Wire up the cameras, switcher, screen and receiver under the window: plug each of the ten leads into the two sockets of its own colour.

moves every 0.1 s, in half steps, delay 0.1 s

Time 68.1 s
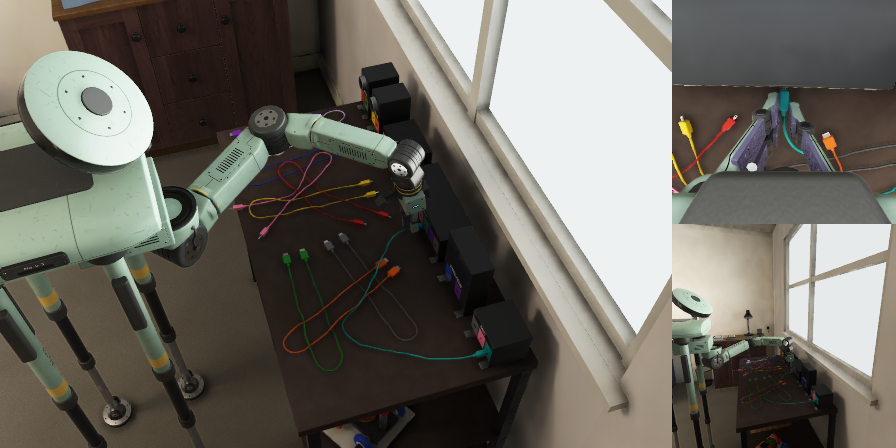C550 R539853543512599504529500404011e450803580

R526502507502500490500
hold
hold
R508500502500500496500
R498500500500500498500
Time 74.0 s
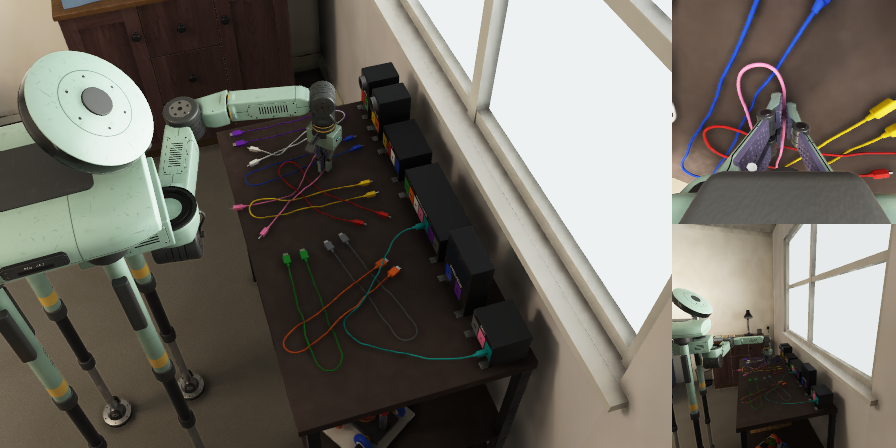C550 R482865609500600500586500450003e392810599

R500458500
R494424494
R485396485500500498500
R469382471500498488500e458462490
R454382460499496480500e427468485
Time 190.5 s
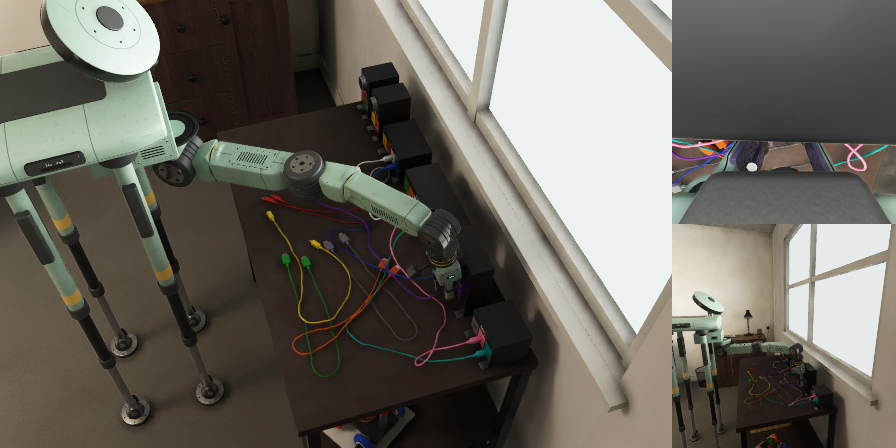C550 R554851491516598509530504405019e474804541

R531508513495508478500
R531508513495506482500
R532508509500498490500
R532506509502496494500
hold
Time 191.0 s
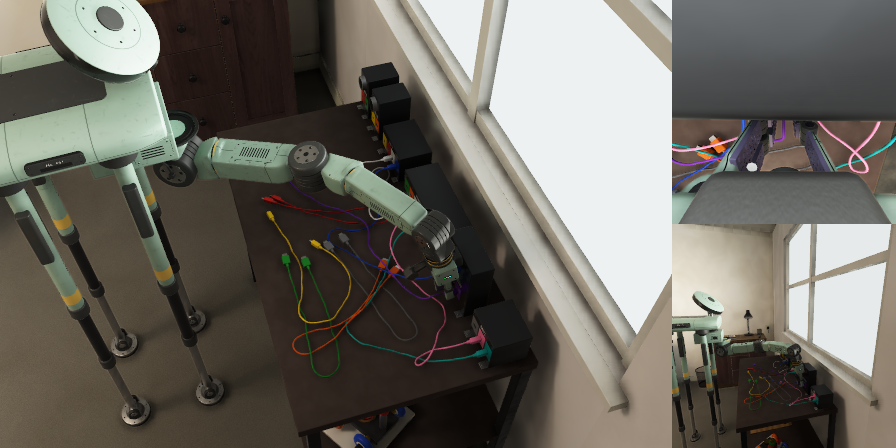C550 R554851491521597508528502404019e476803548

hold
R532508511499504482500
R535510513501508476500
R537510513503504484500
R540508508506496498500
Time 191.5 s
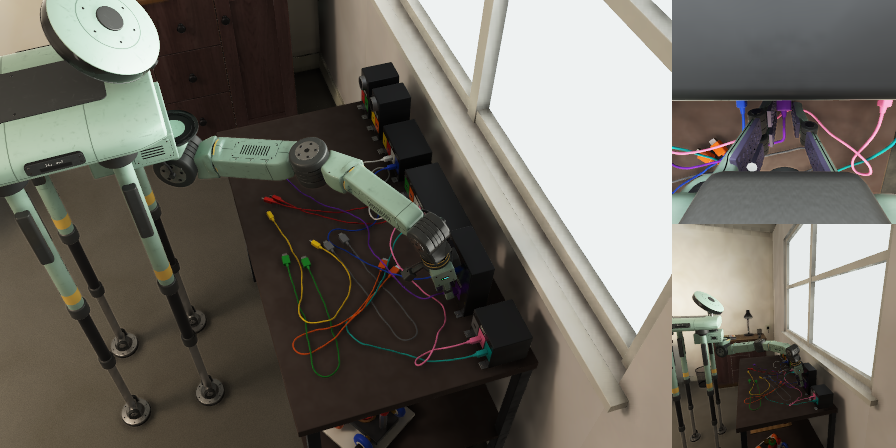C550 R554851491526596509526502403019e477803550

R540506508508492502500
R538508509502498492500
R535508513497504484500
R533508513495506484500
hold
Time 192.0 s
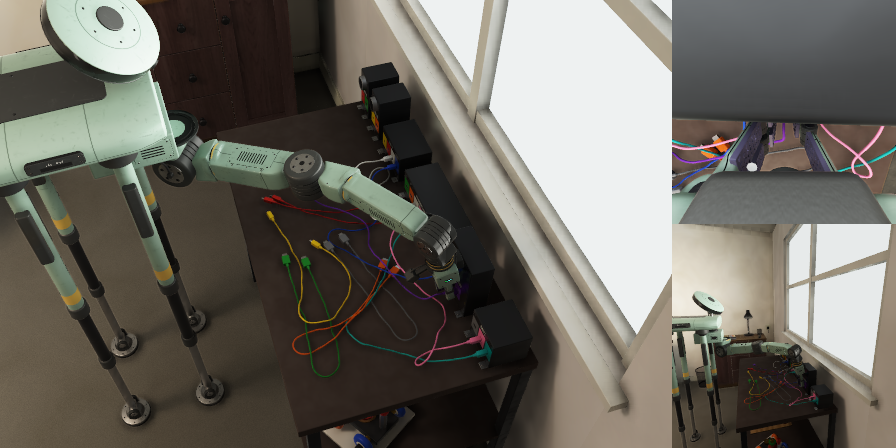C550 R555851491521597512527506404018e474804541

hold
hold
R538506511502496494500
R538506511504494496500
R540506510502498490500
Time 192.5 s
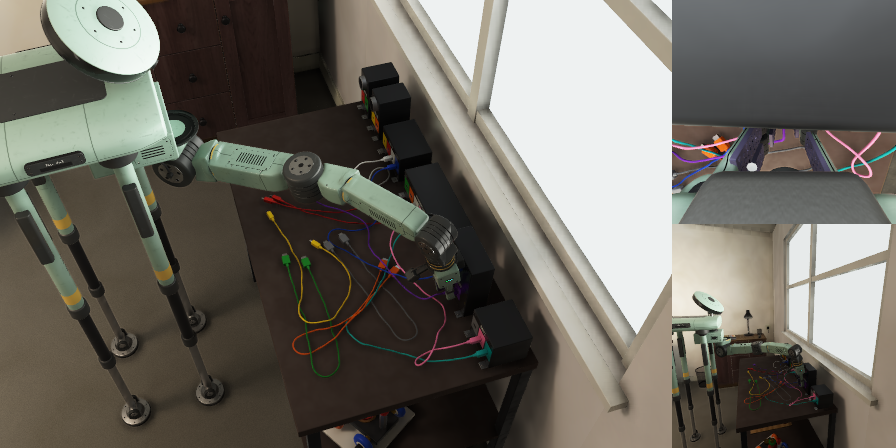C550 R555851491519597513528507404018e473804540

R537508513497504482500
R535508515495508478500
R533510517493510476500
R535508513495504482500
R536506511500498490500
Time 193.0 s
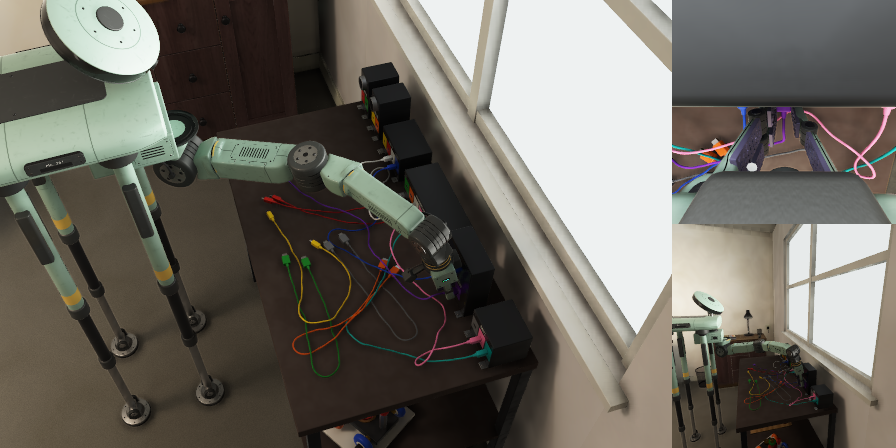C550 R555852491526596511525504403019e476803547

R536506511502496494500
hold
hold
R535508513497506482500
R533508515493510476500
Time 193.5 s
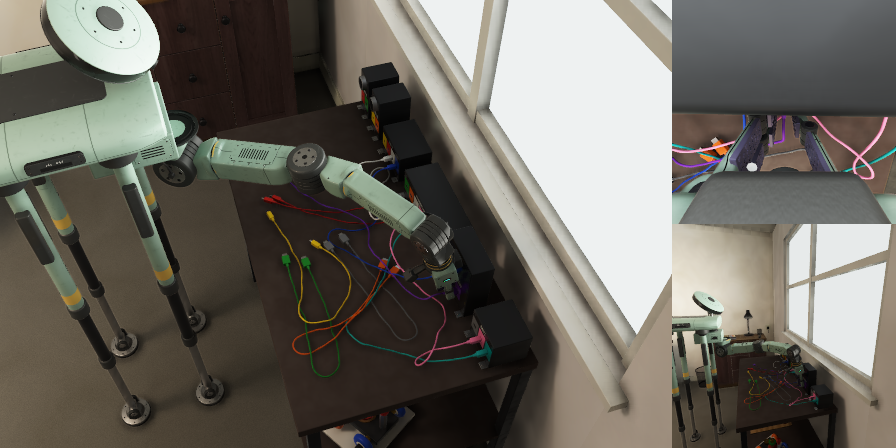C550 R555852491524596512527505404019e475803546

R535506513497504486500
R536504509504494500500
R536504509504496498500
R534504511500502488500
R533504513495506486500
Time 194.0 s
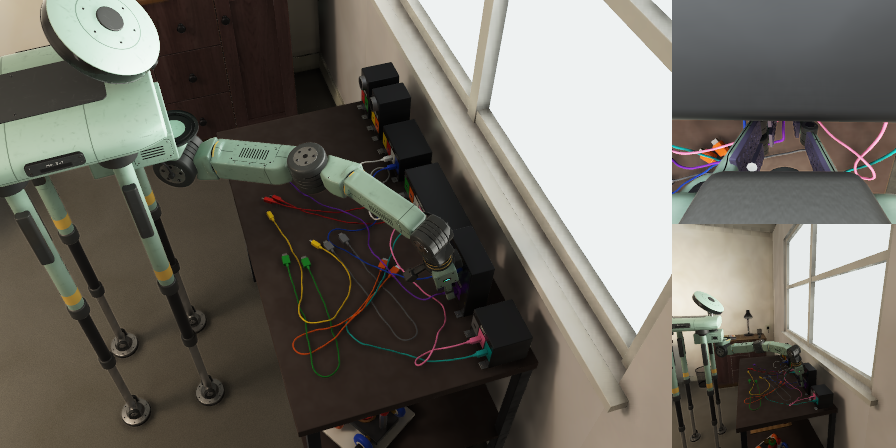C550 R555852492524596511527505404019e476803547

hold
R532504511498502488500
hold
R534504509
R538502509502496494500
R542500508504494498500
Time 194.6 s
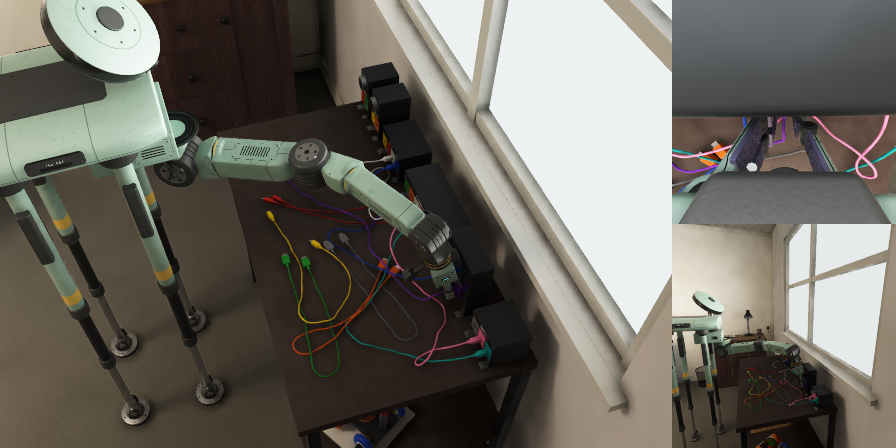C550 R555852492525596510525504403019e476803549

R540502510502496490500
R539504513495504478500
R535504515493508474500
R535504513497504482500
R536502511500498492500
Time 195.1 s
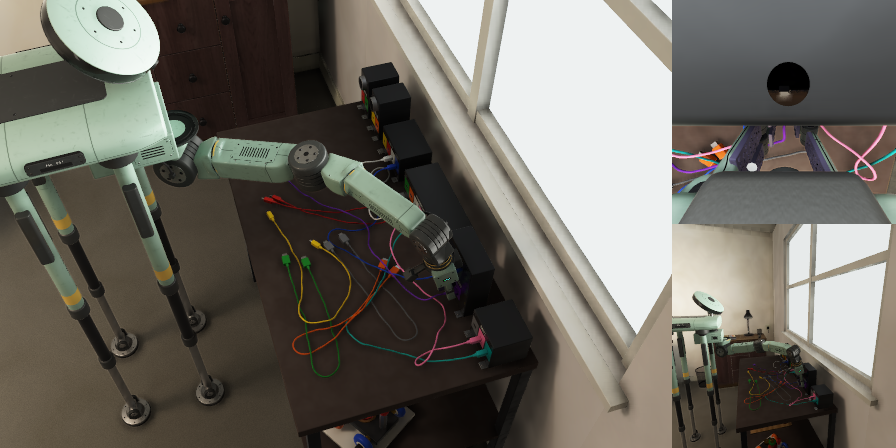C550 R555852492527596510525503403019e477803550

hold
R534502511
hold
hold
R514502507500502490500
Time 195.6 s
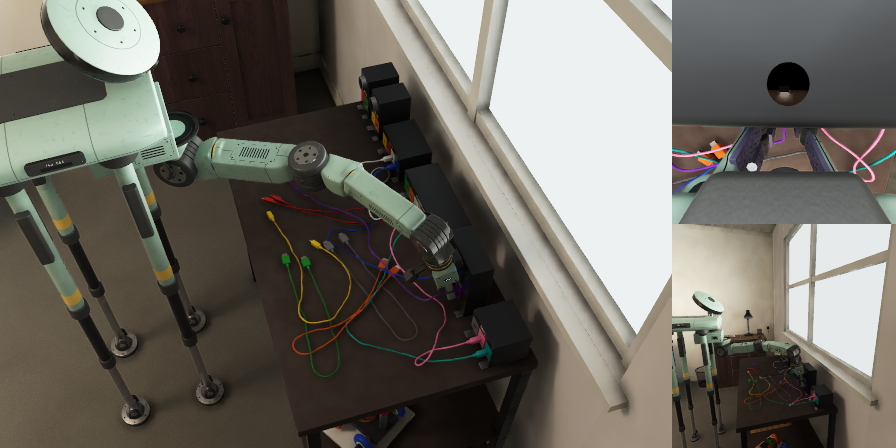C550 R555852492525596511527504404019e476803548

R498502502498504492500
R494500502
hold
R498498502498500502500
hold
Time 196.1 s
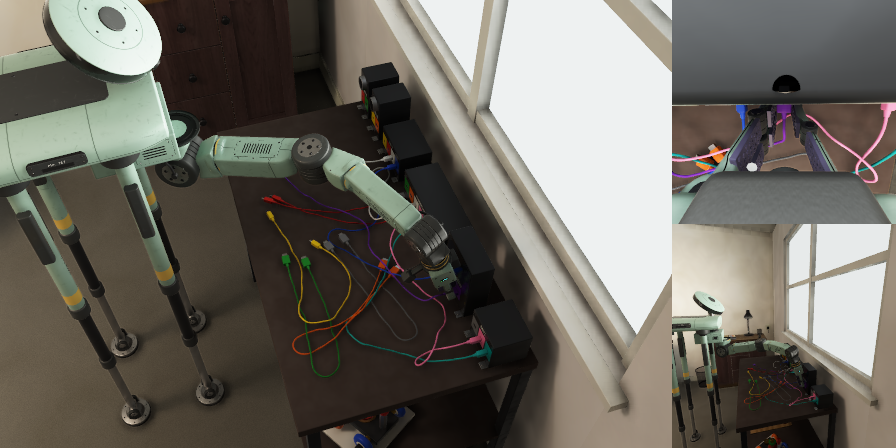C550 R555852492529595510525502403019e477802553

hold
R500500500500500500500
hold
hold
hold
R498498500500500500510
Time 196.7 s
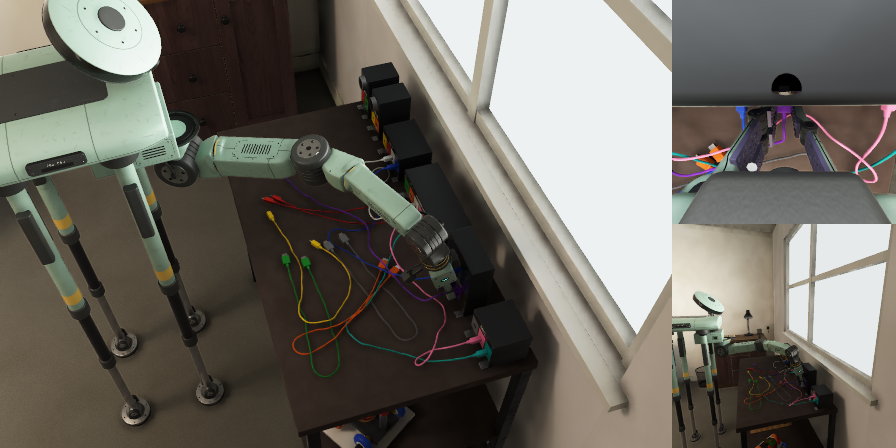C550 R555852492529595510526502403019e477802552

R498498500500500500506
hold
hold
hold
R496496500498500500500
R492488500498500502500
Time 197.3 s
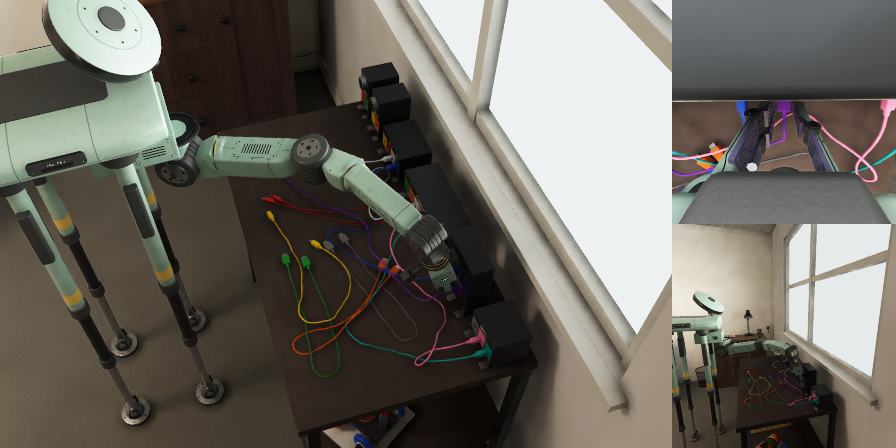C550 R555852492529595510526502403025e477802552

R472470513
R449456532500498500500
R432466559500488500500
R423490575498476502519
R421506581498462502500
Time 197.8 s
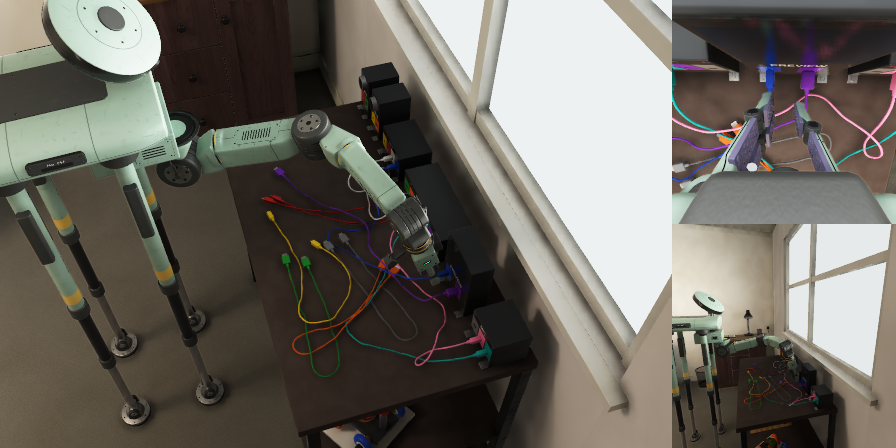C550 R543845500528595511531501405025e478796567

R423508579498454502500
R425508577498450502500
R427508577498446504500
R427508579498446504500
R429508579498446502500
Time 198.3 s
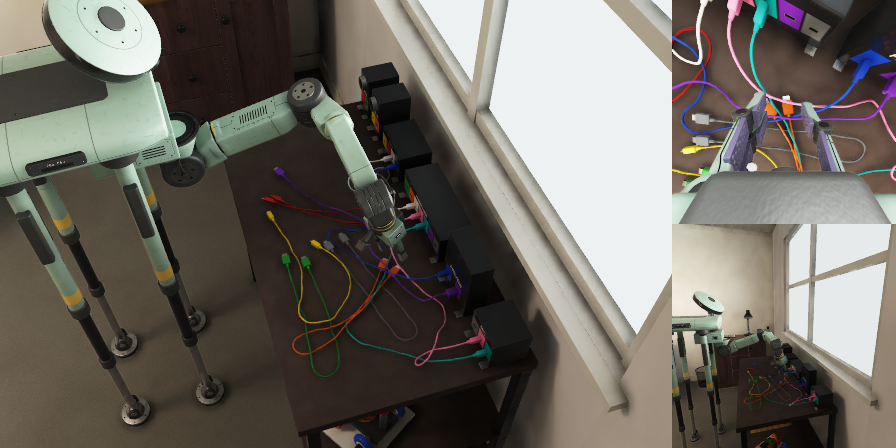C550 R523847521521596519568499427044e475791591

R431506579498446502500
R431506581498446502500
R429508583498446502500
R431508583498446502500
R433508583498446502500
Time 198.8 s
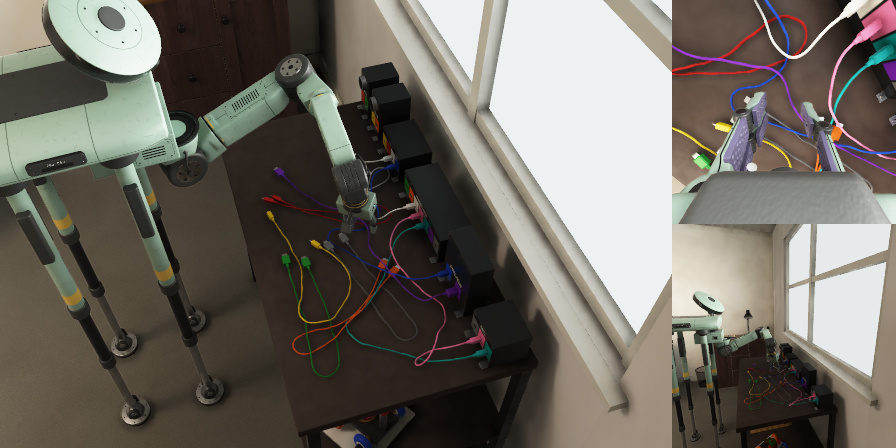C550 R504849542511596524594497467044e467787610

R433508585498446502500
R431506587498446502500
R433506587498446502500
R433508589498446502500
R431508591500446502500
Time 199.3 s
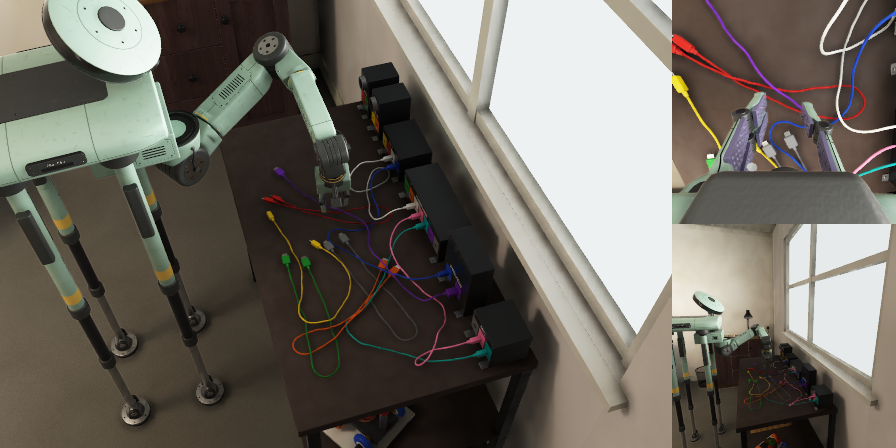C550 R486851565499597524599497516044e452784630

R431506591500448502500e413502571
R432506593498446502500
R430508595498448502500
R428508595500454502500
R429508587500466500500
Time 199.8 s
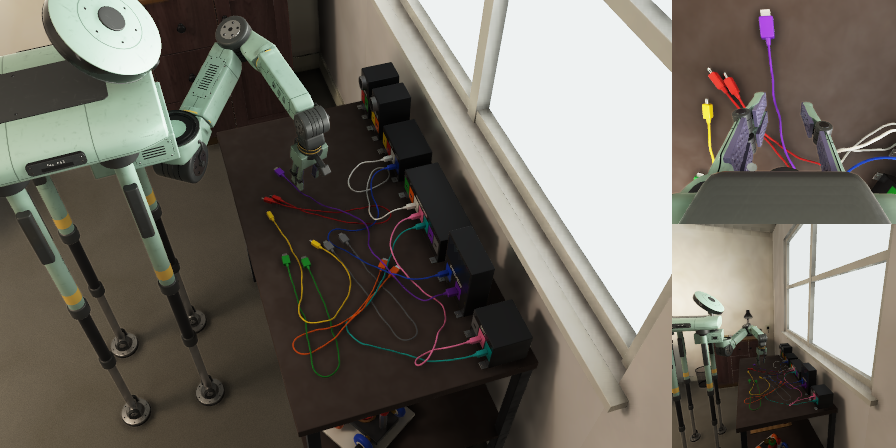C550 R467853589488597519580499559044e426785650

R433506579500478500500
R448504560500488502500
R467504537
R485502519
hold
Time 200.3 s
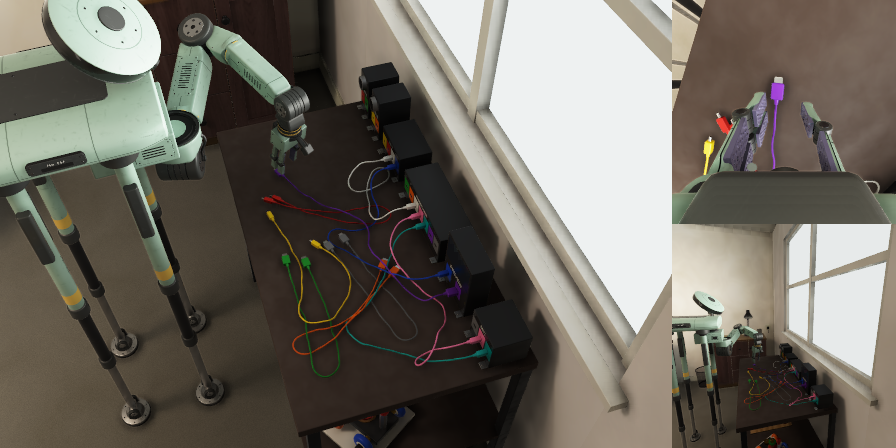C550 R454854605485597516571499570044e400788658

hold
hold
hold
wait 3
R502500502
hold
